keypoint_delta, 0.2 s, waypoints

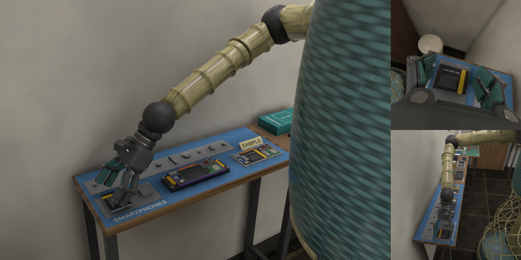R -209 585 780, -53 77 -34, -55 -1 83, 88. Camera 636, 1 46 89, 100 -2 0

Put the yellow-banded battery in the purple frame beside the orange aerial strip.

R500502501501500499500500498
